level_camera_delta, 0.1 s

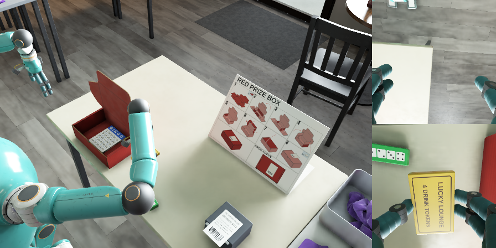R -141 995 805, 1 100 0, -70 0 71, 52, tips 0 -36 145, 12 33 147, -12 33 147. L -625 956 1156, 0 100 1, -70 -1 71, 116, tips 0 67 145, 12 -66 147, -12 -66 147. Base. Camera 1913, 1 72 70, 100 -2 0

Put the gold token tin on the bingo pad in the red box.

R452494518500500500485t500529491i500475494m500475493 L500500500500500500499t500500500i500500500m500500500 B500500500
